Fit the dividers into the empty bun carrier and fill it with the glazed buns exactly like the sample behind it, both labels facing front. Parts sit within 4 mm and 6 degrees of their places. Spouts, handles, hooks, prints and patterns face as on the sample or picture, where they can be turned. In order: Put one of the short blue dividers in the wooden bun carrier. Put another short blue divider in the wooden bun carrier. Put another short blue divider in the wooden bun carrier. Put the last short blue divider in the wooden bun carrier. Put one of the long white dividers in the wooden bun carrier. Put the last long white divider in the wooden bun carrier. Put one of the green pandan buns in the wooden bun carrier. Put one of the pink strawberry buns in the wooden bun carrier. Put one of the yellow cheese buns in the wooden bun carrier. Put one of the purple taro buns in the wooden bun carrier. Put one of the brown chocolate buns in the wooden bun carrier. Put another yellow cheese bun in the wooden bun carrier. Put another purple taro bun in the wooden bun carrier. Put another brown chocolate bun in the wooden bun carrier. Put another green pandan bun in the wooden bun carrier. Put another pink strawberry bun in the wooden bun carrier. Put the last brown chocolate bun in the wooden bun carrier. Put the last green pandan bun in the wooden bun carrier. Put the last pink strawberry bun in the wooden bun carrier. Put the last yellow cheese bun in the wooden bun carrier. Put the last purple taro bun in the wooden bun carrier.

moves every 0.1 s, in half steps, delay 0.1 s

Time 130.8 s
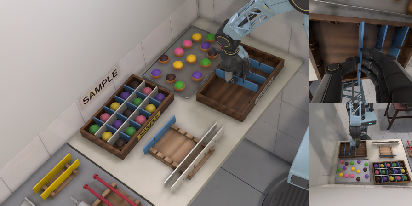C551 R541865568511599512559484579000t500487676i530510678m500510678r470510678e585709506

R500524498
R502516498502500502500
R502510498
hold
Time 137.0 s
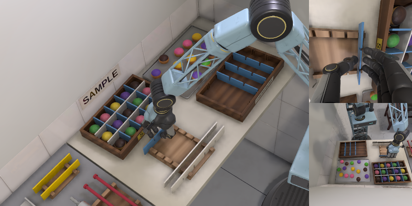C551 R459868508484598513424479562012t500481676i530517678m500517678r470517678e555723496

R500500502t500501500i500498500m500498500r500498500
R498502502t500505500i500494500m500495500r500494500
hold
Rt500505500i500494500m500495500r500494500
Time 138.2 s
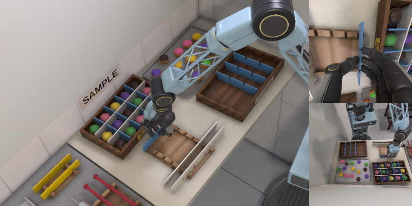C551 R459862508484598513424479562000t500487676i530510678m500510678r470510678e559720496

R529426517500512498500t500514494
R548444531500522498500
R555468537500530498500
R556484535500534498500
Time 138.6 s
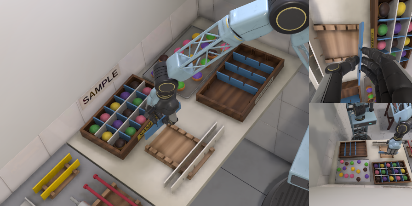C551 R467849513486598515434479572000t500487676i530510678m500510678r470510678e570714495

R552496534500536498500
R552498534500536498500
R554500534501536496500
R552500534501538496500
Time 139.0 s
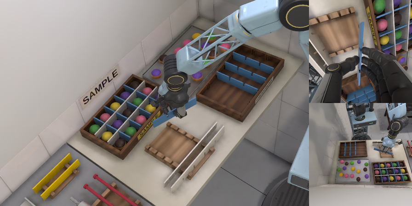C551 R479849521492598518455480587000t500487676i530510678m500510678r470510678e575711493

R552502532498538498500
R554502534498536498500
R554500534500536498500
R552500534500536498500
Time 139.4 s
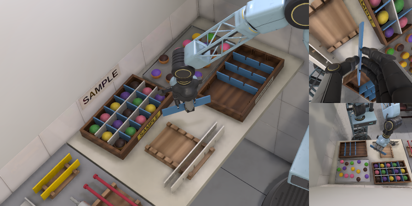C551 R490849528498598519481481596000t500487676i530510678m500510678r470510678e579710493

R552500534500536498500
R554502534498536498500
R552500534498536498500
R552500534498536498500
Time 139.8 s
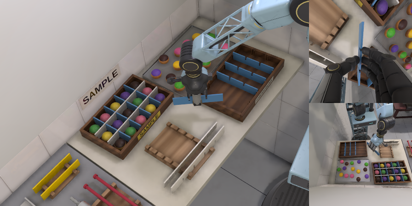C551 R502849536504598517507482598000t500487676i530510678m500510678r470510678e583708493

R552502534500538498500
R552502534500538498500
R552500534498536498500
R554500534498536500500
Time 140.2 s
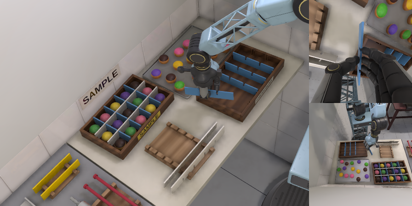C551 R513850543509598515533483593000t500487676i530510678m500510678r470510678e586707494

R555502537498536500500
R557506537498534498500
R559514538500526498500
R559522538500518500500
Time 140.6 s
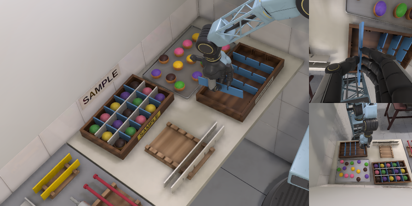C551 R525851551513599511555484582000t500487676i530510678m500510678r470510678e589707496

R541526526
R519526515
R505518503500500498500
R502510500
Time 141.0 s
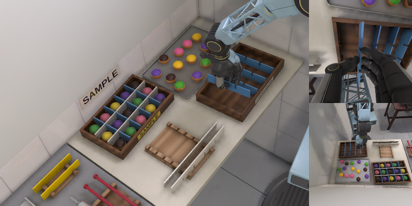C551 R531856555513599510558484580000t500487676i530510678m500510678r470510678e588707498

hold
hold
hold
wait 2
R499502496
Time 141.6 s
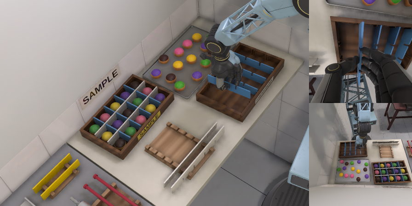C551 R531857555513599510558484580000t500487676i530510678m500510678r470510678e587707498

R497504495500500502500
R499506496e503500507
R500506498
R502508502
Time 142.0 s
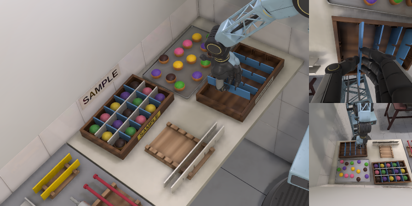C551 R531858554513599510558484580000t500487676i530510678m500510678r470510678e587707499

R498510500
R498510502
R498510502
R500512502
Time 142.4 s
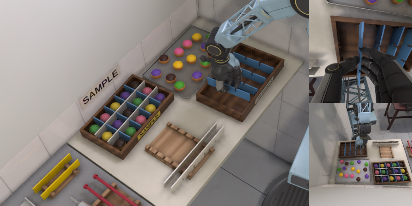C551 R530860554513599510558485580000t500487676i530510678m500510678r470510678e585708500

R500514500502500502500
R502520498503500505500
R505524497505500505500
R502526498505500505500
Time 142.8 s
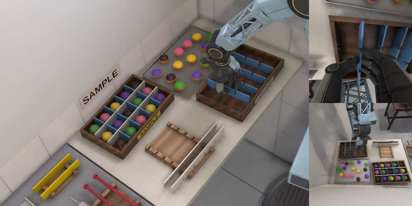C551 R531865554510599512558484580000t500487676i530510678m500510678r470510678e584709500

R500522498
R502516498
R502512500
R500506500
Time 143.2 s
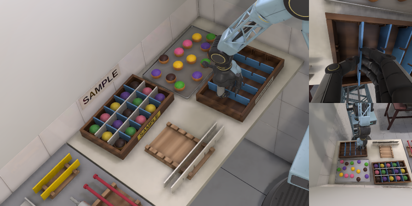C551 R531869554509599513559484580000t500487676i530510678m500510678r470510678e582710501

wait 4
Rt500507497i500496499m500497499r500496499
Rt500501500i500499500m500499500r500499500
Rt500499500i500501500m500501500r500501500
Rt500499500
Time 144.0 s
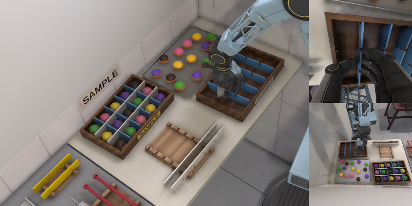C551 R531869554509599513559484580001t500486676i530510679m500510678r470510679e581710501

Rt500499500i500501500m500501500r500501500
Ri500501500m500501500r500501500
Rt500495500i500505500m500505500r500505500
Rt500494500i500506500m500505500r500506500
Rt500495500
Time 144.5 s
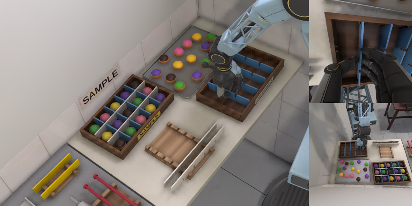C551 R531869554509599513559484580007t500483676i530513678m500513678r470513679e581710501

Rt500499500
Rm500501500
Rm500501500
R500494500
R500482500
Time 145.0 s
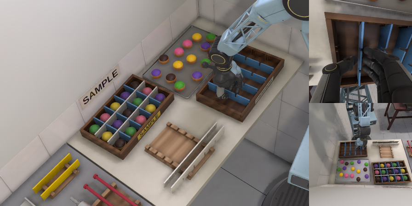C551 R531869554509599513559484580013t500480676i530517679m500517678r470517679e582710501

R502468500497500503500
R502454502490500508500
R502452502486500509500
R502464502489500506500
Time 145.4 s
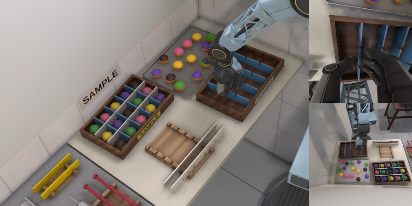C551 R531861554505599509559490580013t500481676i530517679m500517678r470517679e590707500

R500480500493500503500
hold
hold
hold
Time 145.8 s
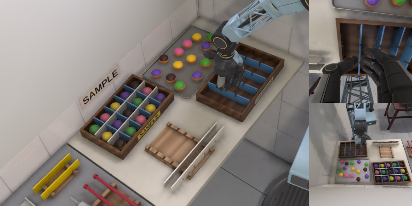C551 R531857554503600505559494581013t500481676i530517679m500517678r470517679e592706500

hold
Rt500490504i500516504m500511503r500516504
Rt500470508i500552505m500534507r500552505
Rt500441504i500581494m500558503r500581494
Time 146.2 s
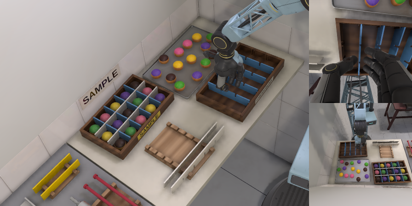C551 R531857554503600505559494580032t500473680i530533683m500528682r470533683e592706500

Rt500436497i500587477m500561497r500587477
Rt500451493i500560475m500544493r500560475
hold
Rt500487495i500512491r500512491
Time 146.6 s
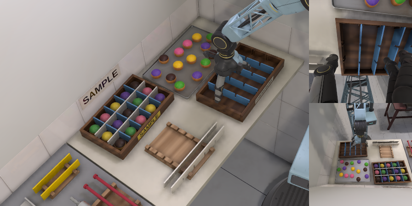C551 R531857554503600505559494580152t500412678i530618662m500588679r470618662e592706500

Ri500507495r500507495
R500498500t500499499m500499500
R496490491t500504500m500495500
R491480477t500508500m500492500
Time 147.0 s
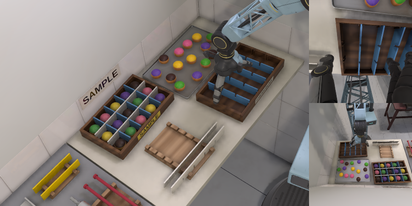C551 R531857553503600505559494580152t500410676i530624657m500588679r470624657e593706500

R479480454500492500500t500510499m500490499
R471486436500484500500t500510499m500490499
R470492434502474498500t500509499m500489499
R474496443502466498500t500507500m500489500
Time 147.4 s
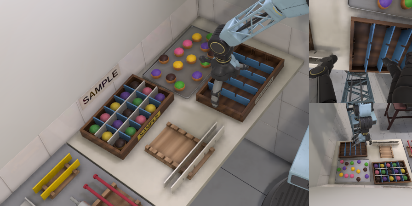C551 R526853543503600505553494585133t500420676i530624657m500576678r470624657e595705496

R476500450502462498500t500506500m500489500
R476500450502462498500t500506500m500489501
R479500448502462498500t500507499m500489500
R479500448502464498500t500508499m500488500
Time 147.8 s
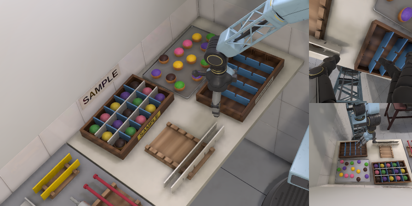C551 R520853531502600509523490597110t500428676i530624657m500562678r470624657e596704492

R478500450504464501500t500508500m500488500
R476500450504462501500t500509500m500488500
R477498448502462500500t500509500m500489500
R477500448502464500500t500509500m500488500
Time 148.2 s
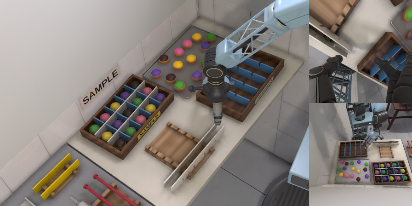C551 R515853520499599512495488599087t500437676i530624657m500548678r470624657e596704490

R478500450504464501500t500510500m500488500
R478500450504462501500t500510500m500488500
R478500450502462500500t500510500m500488500
R478500450502464500500t500510500m500488500
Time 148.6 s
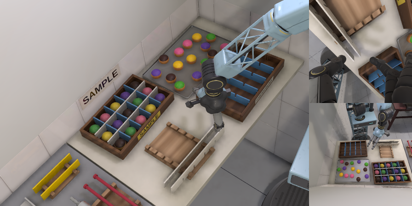C551 R511853509495599515468485594063t500448676i530624657m500534678r470624657e596704487

R478500450503464503500t500511500m500488500
R476500450503462503500t500512500m500488500
R478500450502462502500t500512500m500494500
R478500450502464502500t500512500m500495500
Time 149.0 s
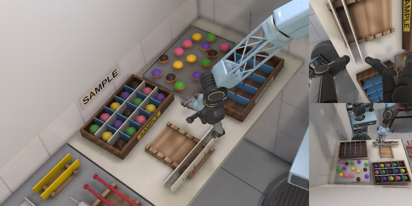C551 R506853499491598515447482583040t500458676i530624657m500522678r470624657e595704486

R477500448502464502500t500512500m500496500
R476502443502464502500t500512500
R471506438502474502500t500512500
R468510433500484502500t500502500m500498500
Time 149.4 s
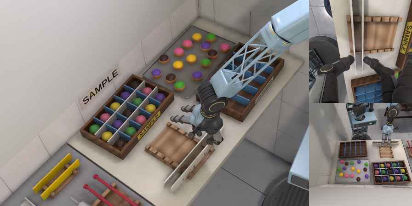C551 R500854485485598514426479564021t500473676i530624657m500517678r470624657e593705484

R473514447500492502500t500506498i500497502m500489496r500497502
R482516469t500502500i500501500m500499500r500501500
R492510488t500505500m500502500
hold
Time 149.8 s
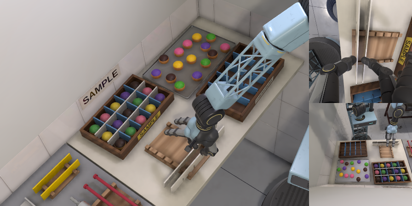C551 R496856478484598514424479562013t500477676i530624657m500514677r470624657e587706482

Rt500501500m500499500
Rt500507497i500495504m500487495r500495504
Rt500501500i500500501m500501500r500501500
Rt500501500m500504501
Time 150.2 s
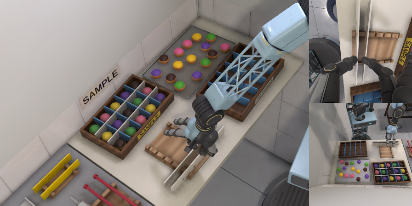C551 R496856478484598513424479562004t500482674i530622659m500509675r470622659e587706482

hold
R500500500t500500501i500501499
R500502500
R500512498
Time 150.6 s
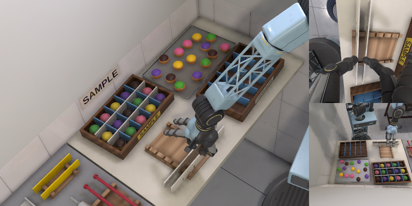C551 R496857477484598513424479562012t500481676i530624657m500516678r470625656e587706482

R502526498
R502540498
R502548498
R500542500
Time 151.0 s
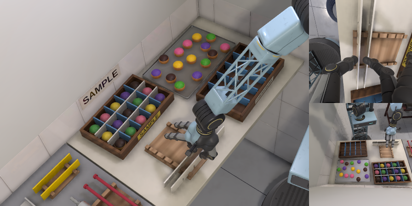C551 R496864477484598513424479562012t500481676i530624657m500517678r470625656e581708481

R500530500
R502514500
hold
R500500500
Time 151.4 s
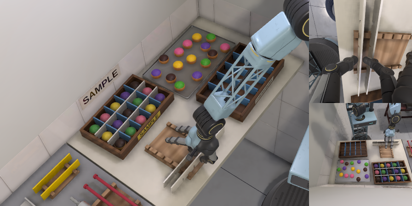C551 R497868477484598513424479562012t500481676i530624657m500517678r470625656e578710481

hold
R500500500
hold
hold
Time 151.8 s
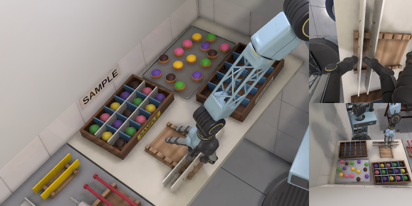C551 R496868477484598513424479562012t500481676i530624657m500517678r470625656e578710481

R500502500t500504500m500497500
Rt500505500m500496500
Rt500505500
Rt500505500m500496500
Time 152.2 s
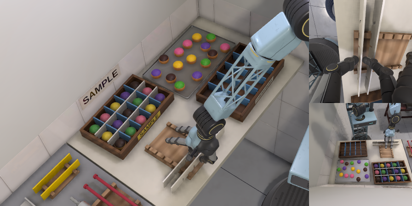C551 R496869477484598513424479562006t500485676i530624657m500514678r470625656e578710481

Rt500505500m500496500
Rt500505500m500496500
Rt500503499i500499501m500495498r500499501
R500498500t500507496i500495504m500487494r500494505
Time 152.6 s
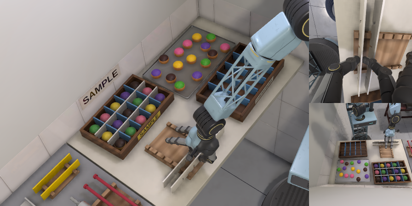C551 R496869477484598513424479562002t500488677i530624657m500512679r470625657e578710481

R500486500t500512493i500493506m500479489r500493506
R500466500t500513493i500492506r500493506
R502438502t500514494i500492506m500479490r500492506
R502420509i500492506r500492506
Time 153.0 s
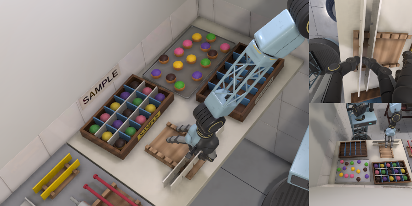C551 R496862477484598513424479562000t500488675i530616663m500511677r470617663e584708482

R515424536i500492505r500492506
R529442566i500492505r500492505
R538466586i500492505r500492505
R540484595500498498500i500492505r500492505
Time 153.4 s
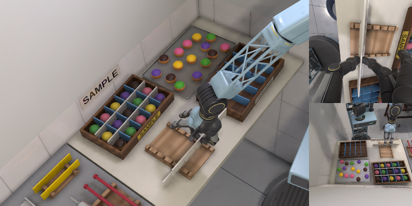C551 R502849489483598513424479562000t500488675i530607669m500511677r470607670e598703484

R540496599i500492504r500492505
R542498599i500492504
R544498598500500498500i500493504r500496502
R542498597501498496500
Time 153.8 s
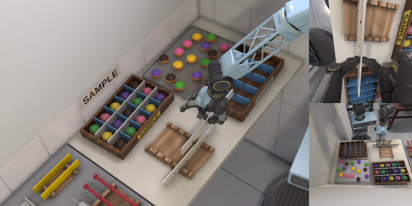C551 R510848510484598513423480561000t500488675i530598675m500511677r470600675e605702487

R542500597
R542500597i500498501r500499500
R542498597502498498500
R540498599r500498501
